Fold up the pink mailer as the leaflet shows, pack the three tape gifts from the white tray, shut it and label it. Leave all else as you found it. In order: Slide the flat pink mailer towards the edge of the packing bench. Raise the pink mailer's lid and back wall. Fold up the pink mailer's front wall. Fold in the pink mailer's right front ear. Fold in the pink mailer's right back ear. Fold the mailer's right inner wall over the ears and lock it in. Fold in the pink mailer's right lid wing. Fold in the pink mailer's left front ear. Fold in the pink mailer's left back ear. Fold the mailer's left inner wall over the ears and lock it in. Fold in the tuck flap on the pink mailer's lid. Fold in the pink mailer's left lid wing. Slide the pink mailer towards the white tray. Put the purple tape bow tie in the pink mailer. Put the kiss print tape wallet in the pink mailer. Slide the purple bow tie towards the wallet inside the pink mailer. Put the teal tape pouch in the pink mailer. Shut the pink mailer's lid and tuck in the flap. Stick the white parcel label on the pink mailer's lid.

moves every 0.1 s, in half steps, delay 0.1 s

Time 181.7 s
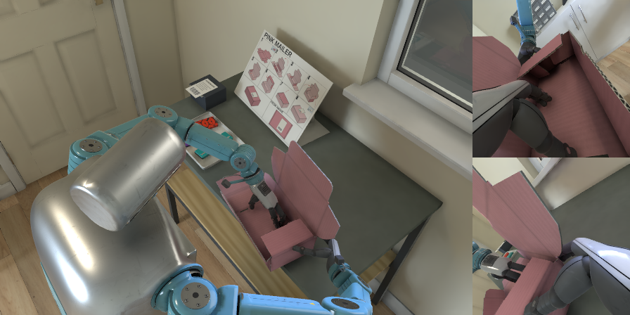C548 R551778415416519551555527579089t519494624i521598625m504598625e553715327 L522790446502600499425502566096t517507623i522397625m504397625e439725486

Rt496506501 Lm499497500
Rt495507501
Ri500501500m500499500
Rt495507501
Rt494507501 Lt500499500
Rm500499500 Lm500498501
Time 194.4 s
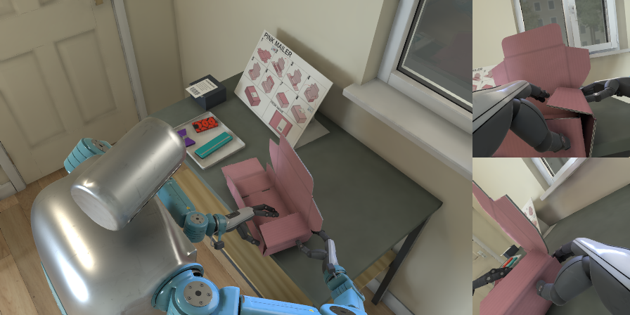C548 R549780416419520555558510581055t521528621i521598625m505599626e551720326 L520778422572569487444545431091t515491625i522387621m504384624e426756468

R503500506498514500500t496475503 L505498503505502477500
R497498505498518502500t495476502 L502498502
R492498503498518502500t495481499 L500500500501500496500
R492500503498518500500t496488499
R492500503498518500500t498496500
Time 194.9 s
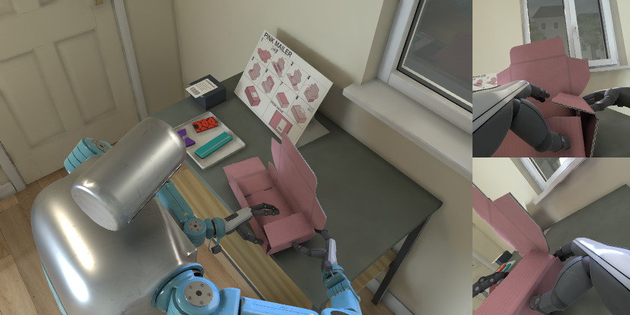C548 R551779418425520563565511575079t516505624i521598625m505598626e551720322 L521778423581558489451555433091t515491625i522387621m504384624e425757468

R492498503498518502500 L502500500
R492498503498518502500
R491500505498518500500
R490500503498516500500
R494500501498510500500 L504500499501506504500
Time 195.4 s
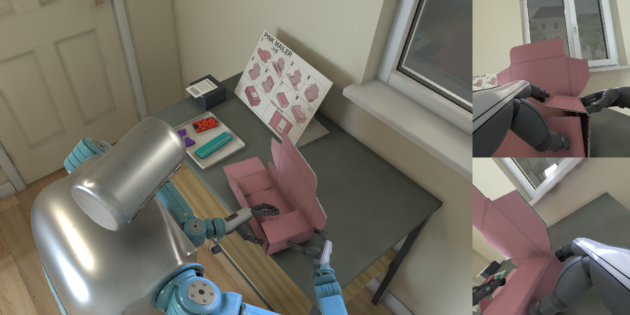C548 R549779420437521575578513562085t513498624i521597626m505598626e548724314 L521778423581558489451555433090t514491625i522387621m504384624e425757468

L508500499503512510500
L510500498504514512500
L508500499502514512500
L508498499502514512500
L508500499504514512500
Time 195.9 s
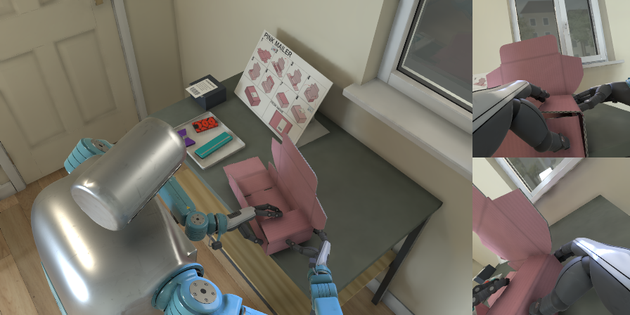C548 R549779420440522577580514558085t513498624i521597626m505599626e547726311 L522778422575564482441552439090t514491625i522387621m504384624e425754472

L506500499
hold
hold
Li499507503m500508501
L502500500500500500500i500507503m500515504
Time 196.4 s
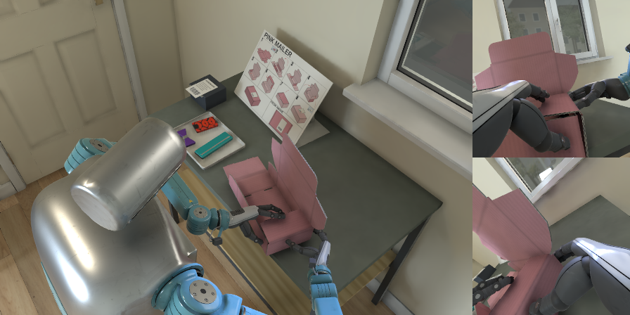C548 R549779420440521577580514558085t513498624i521597626m505599626e547726311 L523778422570568479434550444091t514491625i522387621m504384624e427751474

Lm500515503
Lm500514502
Lm500509500
Lm500507499
Lm500505499
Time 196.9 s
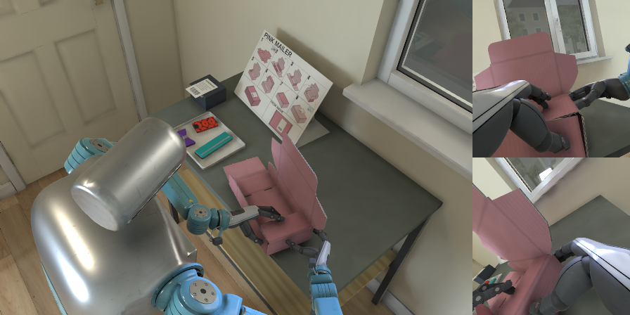C548 R549779420440521577580514558085t513498624i521597626m505599626e547726311 L523778422570568479434550444078t514491625i522394624m504403627e427751474

Lm500505499
Lm500504499
hold
hold
hold
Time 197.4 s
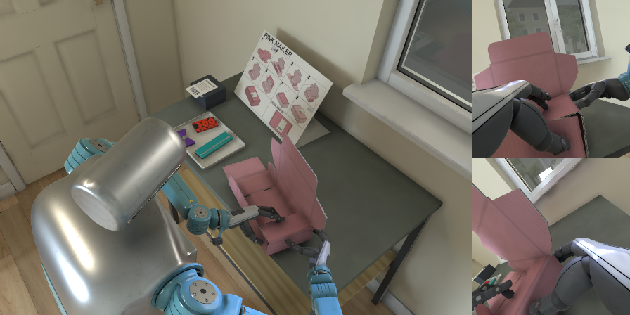C548 R549779420440521577580514558085t513498624i521597626m505599626e547726311 L523778422570568479434550444075t514492625i522394624m504409626e427751474

Li500501500
hold
Li500502501
Li500505501
hold
Li500503501
Li500504501
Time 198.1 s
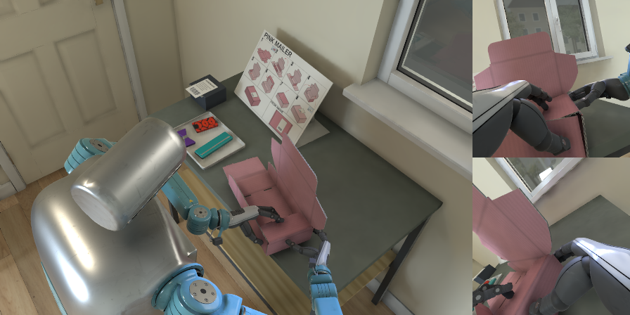C548 R549779420440521577580514558085t513498624i521597626m505599626e547726311 L523778422570568479434550444072t514492625i522399625m504409626e427751474

hold
Li500501500
Li500501500
hold
R498500502 L500500500500500502500i500502500
R496500503500504500500 L502502500499500508500i500502500
R496500503500506502500 L504504501498500514500i500502500
R496500503500508502500 L506502499497498517500i500502500e523484505
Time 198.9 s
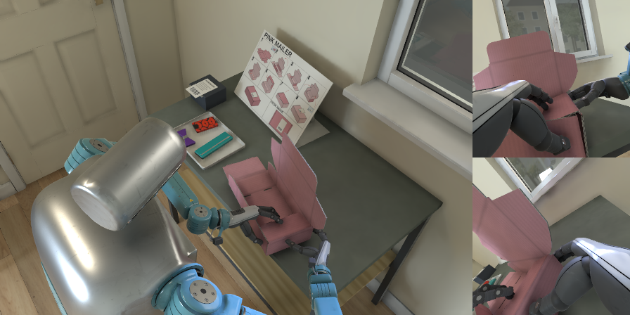C548 R548779420441522578581514557085t513498624i521597626m505599626e547727311 L523778422568570479433548444070t514491625i521404626m504409626e427751475

R496500503500508500500 L506502499499498518500i500503500
R498500500500504500500 L508504497499498518500
R502500500500498500500 L509504495497496519500i500503500
R506500501500494500500 L513504492497492519500
R510500500502490500500 L514504488499488518500i500503499m499500499
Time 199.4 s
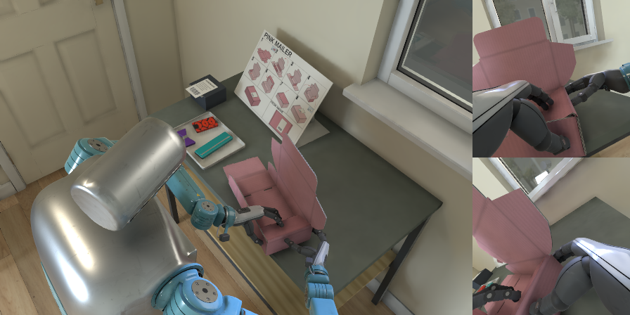C548 R548779420444521580583514554085t513498624i521597626m505599626e545729309 L524779422556580478427535442067t514491625i521408626m504409625e433747475

R512500498502486500500 L514504484500486512500
R514500498500484500500t501504500 L513502482501484504500
R514500498500484500500t502507501 L513502482500482500500i499502500
R514500498500484500500t502509501 L515502481500482500500m501500501
R514500498498484500500 L515502481500484500500i499503500
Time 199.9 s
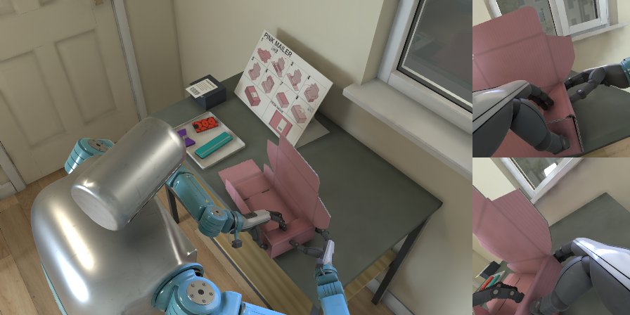C548 R551779420436521574576514563083t513500624i521597626m505599626e549722316 L527780418551584483431529433066t514491625i521410625m503409625e441750467

R512500500498484500500 L513502482500484500500e527508464
R512500500500486500500t500501500 L512500484500486500500i500503501
R510500500500488500500t500499499 L510500486500488500500
R506500501500492500500m500497500 L509504491497490507500
R502500500500494500500t501501500m500498500 L509506495496494513500
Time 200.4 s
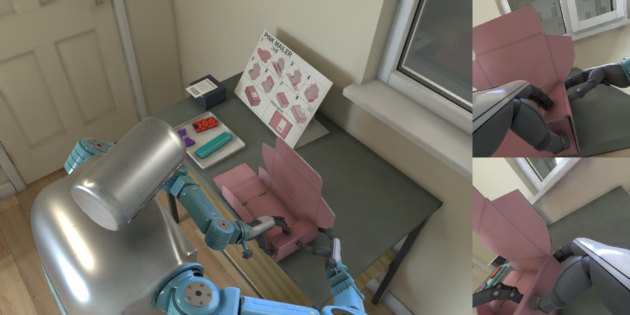C548 R554779419425521563566514574077t514506625i521597626m505598626e551719324 L531780414553584491442529424065t514490625i520412626m504409626e447752458

Rt501502500 L508508499494498515500
R500500500t502506500 L506510499494500515500
Rt502508500 L506510499495502517500
Rt502509500 L506510499495502517500
L506508499494504513500
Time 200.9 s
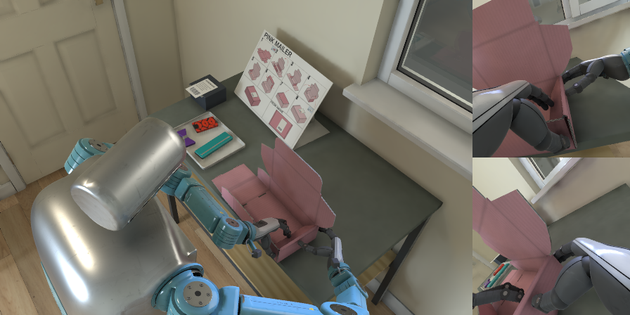C548 R555779419423521561564514576074t515509624i521597626m505598625e551719326 L532782413542590488441517421064t515490625i520413626m504409626e450752455

Rt501503500 L506508499494506511500
Rt501500500 L506508499493506509500e507490507
Rt500499500 L506508499493506509500
L506508499496508511500
L506506499496508511500
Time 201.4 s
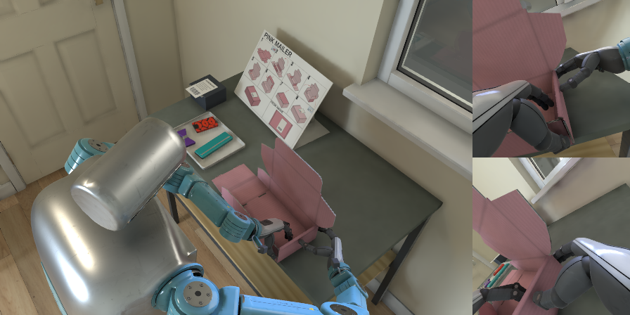C548 R555779419423521561564514576070t516513624i521597626m505598625e551719326 L533784412531593481436506424064t515490625i520413626m504409626e451750456

hold
L502504500
hold
hold
L502506500493504495500
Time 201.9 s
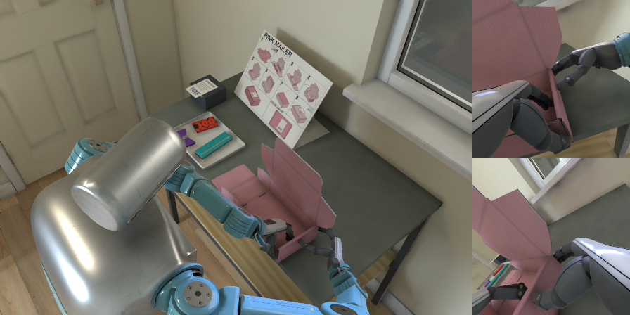C548 R555779419424521561564514575071t516512624i521597626m505598625e551719326 L533785412526594478433502426064t515490625i520413626m504409626e452749456

L502508502489510492500
L500508502484514490500
L500508502484512488500
L500508500489510492500
R498500502 L502504498493508495500
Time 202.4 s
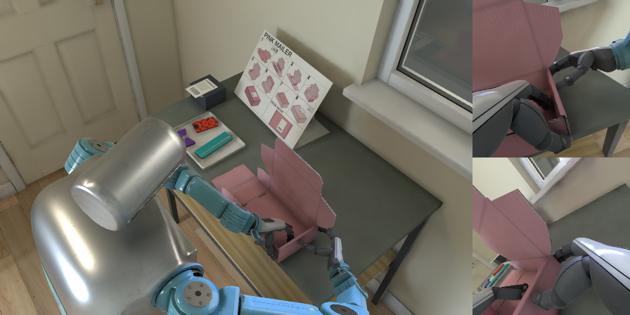C548 R555779419424521561564514575071t516512624i521597626m505598625e551719326 L533786412530589467427499431064t516490625i520413626m504409626e446751460

L502502498493508497500
R498500502t500501500 L502504498493506497500
R496500503t501503500 L500504498493506497500
Rt501505500 L499502496493506497500
Li503497499
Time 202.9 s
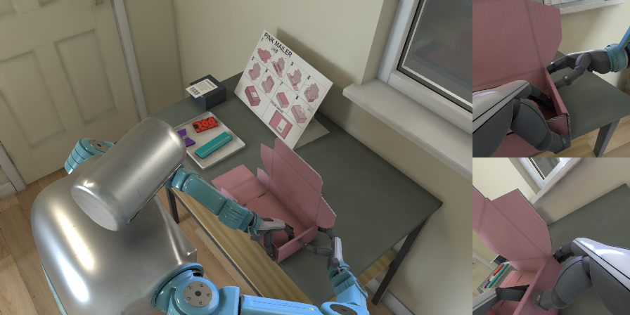C548 R555779419424521561564514575071t516512624i521597626m505598625e551719326 L534787412531586460424498435064t516490625i520413626m504409626e443752463

L501502496i504496498
L501502496500502500500i506495498
R497500505 Li507496499
Li507497500
L503500495i505500502
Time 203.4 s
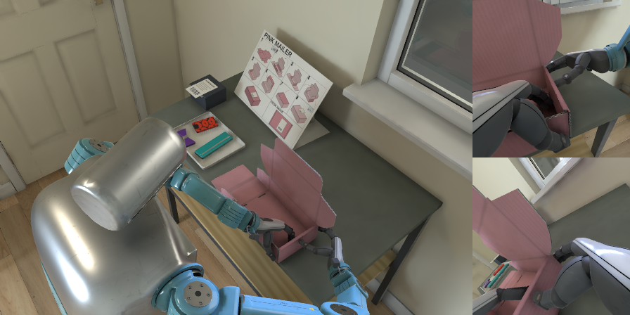C548 R555779419423521561564514576070t516513624i521597626m505598625e551719326 L533788412531585458423497437064t516489625i522409624m504409626e442752463

L505502495i503505502
L505504493i500506502
L503508491i498505502
L503510491i497504501
L503510491i497502500m499500500
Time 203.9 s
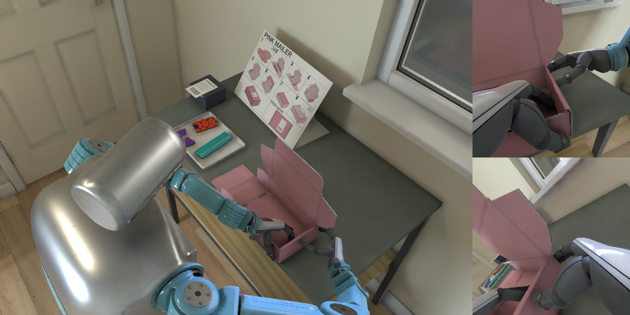C548 R555779419423521561564514576070t516513624i521597626m505598625e551719326 L534788412532585458423498436063t516489625i522412626m505409625e442752463

L501510494i498500499
Li500495498m498499500
L499510496i503494498m498499501
hold
R501500504
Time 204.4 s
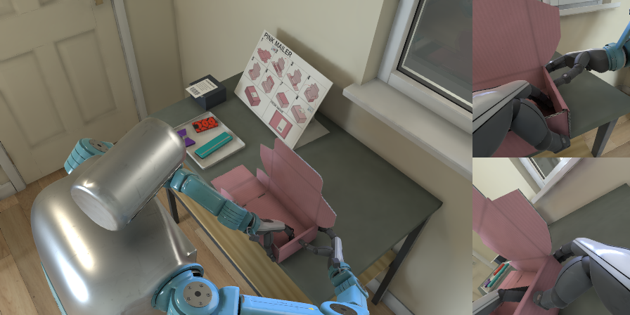C548 R555779419423521561564514576070t516513624i521597625m505599625e551719326 L534788411532585459422499437064t515489625i518411625m504409624e442752463

R505500503 Li504502501m500500501
R508500501 Li505505502m500501502
R512500498 Li506507502
R515500494 L501510496i506507502m498500502
R517500489t501504500 Li505508502m496499501
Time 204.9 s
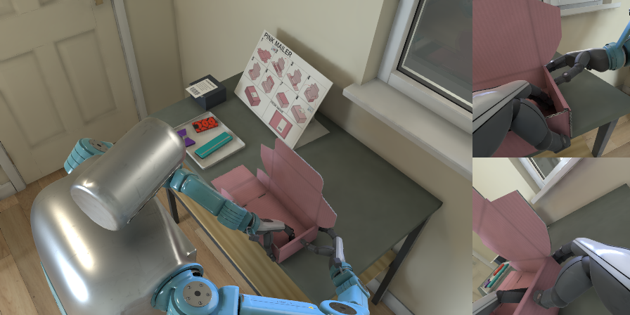C548 R556779419423521561564514576067t516515624i521596626m505597626e551719327 L534788412533585459423499437064t516489625i521410626m506410626e442752463

R511500492t501504500 Li503507501m494498501
R506500497
hold
hold
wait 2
R516498483
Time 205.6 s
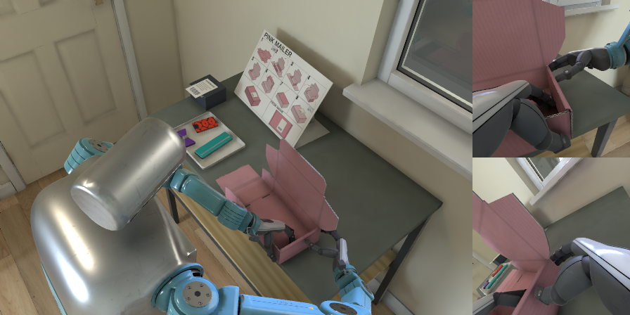C548 R558779417423521561564514576062t517520624i521596626m505597626e552719326 L534788411533585458422499437063t516490625i524414627m505410626e442752462

R529496467
R524494462497498496500
R509492466495498493500
R487488468494496485500
R467486469491494479500
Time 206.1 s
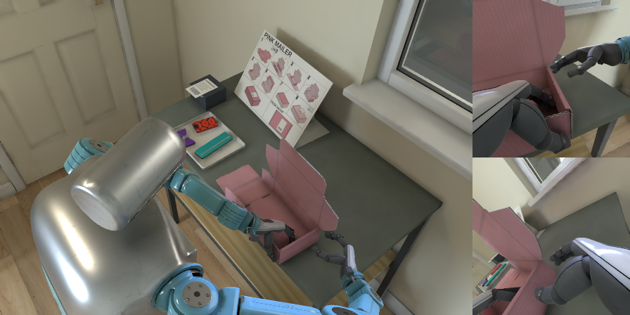C548 R562777410424524560564514576062t517520624i521596626m505597626e552716322 L534788411533585458422499437063t516490625i524414627m505410626e442752462

R459482472488492476500
R460478476488490474500
R468474487488490472500
R475472498487492470500
R480472503485492470500
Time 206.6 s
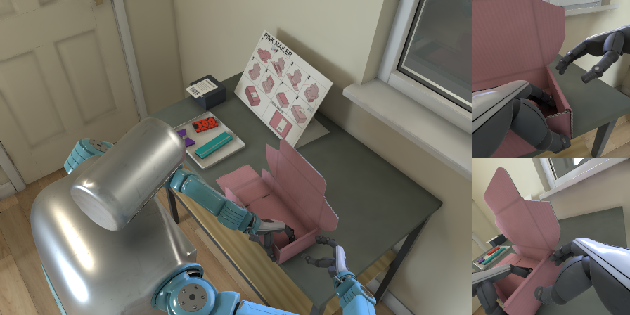C548 R553773403428547551561507579062t517520624i521596626m505597626e552704310 L534788411533585458422499437063t516490625i524414627m505410626e442752462

R481472505486490472500e501438506
R483472505488490474500e500434512
R483476507488492476500e498440514
R484488513489494479500
R485500519491494483500
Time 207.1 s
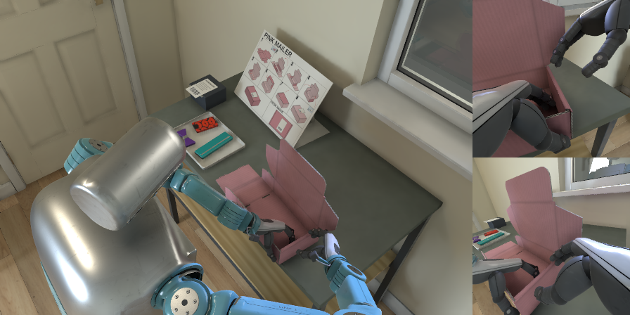C548 R549767404439568541557502582062t517520624i521596626m505597626e551689310 L534788411533585458422499437063t516490625i524414627m505410626e442752462

R485508523494494485500
R485508523494496487500
R490506514495498491500
hold
hold
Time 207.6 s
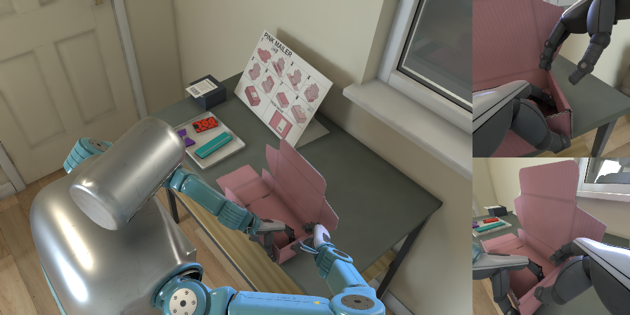C548 R544768408449580532553500585062t517520624i521596626m505597626e552686316 L534788411533585458422499437063t516490625i524414627m505410626e442752462

hold
hold
R502504498
R503508495
R504510497
R502510500
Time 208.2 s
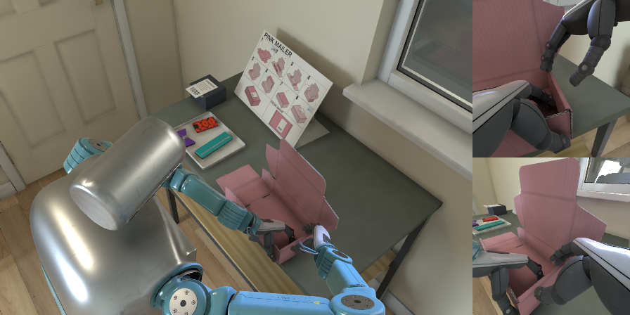C548 R545769408449580532553500585062t517520624i521596626m505597626e552686316 L534788411533585458422499437063t516490625i524414627m505410626e442752462

R500510500e502506502
R500510500e501504504 Le505500503
R498510502e501504506
R498510500e501504506
R498514500
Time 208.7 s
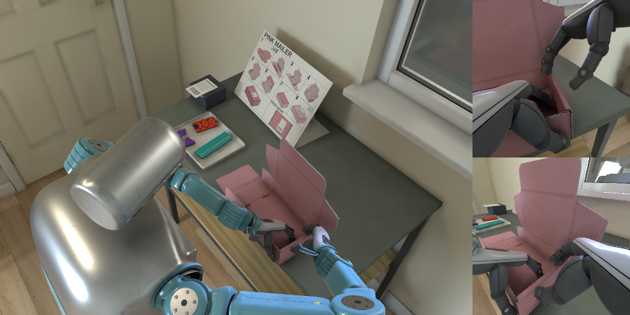C548 R545770408449580533553499585062t517520624i521596626m505596625e552688316 L534788411533585458422500437063t516490625i524415627m504409626e443751463

R498514500
R498514500498500502500
R498512500
hold
R502508498
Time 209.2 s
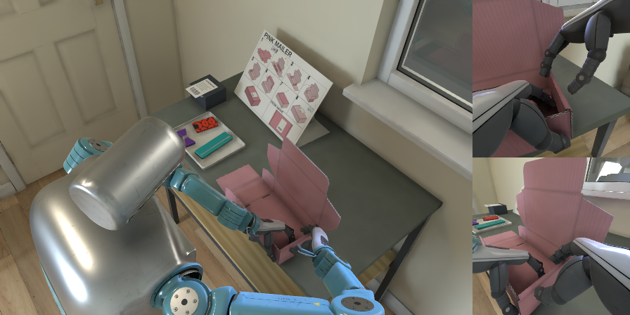C548 R544772409449579533553499585063t517520624i521596626m506598625e553690317 L534788411533585458422500437063t516490625i524415627m504409626e442751463

hold
hold
R495488491509502509500t498492500i500496500m498495500 Li495493498m500500499
R485468484519502517500i500490500m498489500 Li494493498m501501498
R486454478523502519500i500489500m499488500 Li494493498m501500498
